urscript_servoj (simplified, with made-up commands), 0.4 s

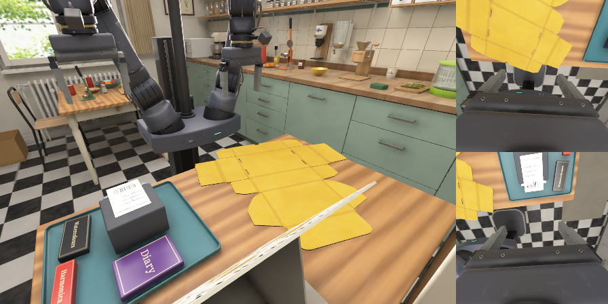R joints -2 7 -13 79 -18 91 -12, 408 -381 298, 0 0 -100, 0 -100 0, 110. L joints -40 32 -5 75 -13 85 38, 447 -3 257, 0 0 -100, 0 -100 0, 110. Torso joints 513. Base. Camera 995 -410 419, -74 47 -49, 55 83 -2
right: servoj([-0.0357, 0.1173, -0.2316, 1.3748, -0.3159, 1.5831, -0.2079])
right: rq_move(0)
left: servoj([-0.7007, 0.5672, -0.0959, 1.3108, -0.2336, 1.4753, 0.6619])
left: rq_move(0)
set_torso([0.513])
set_base([0.000, 0.000, 0.0000])

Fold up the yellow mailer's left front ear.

right: servoj([-0.0389, 0.1075, -0.2299, 1.3829, -0.3189, 1.5832, -0.2043])
left: servoj([-0.7040, 0.5584, -0.0956, 1.3204, -0.2348, 1.4729, 0.6648])
set_base([0.034, -0.021, 0.0374])
